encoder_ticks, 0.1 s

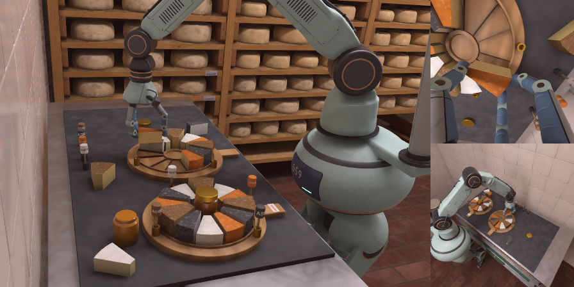R joints 25 39 92 4 43 -14, 485 -233 904, 0 0 -100, 97 -24 0, 58, tips 0 -69 148, 18 11 146, -18 11 147. Torso joints 293. Base. Camera 698 886 1359, -34 -85 -39, -94 34 8
2331,2487,3094,2091,2541,1891,58,0,-69,148,18,11,146,-18,11,147,293,0,0,2048

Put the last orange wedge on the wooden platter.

2320,2518,3096,2061,2507,1927,44,0,-62,149,16,6,144,-17,6,146,293,0,0,2048
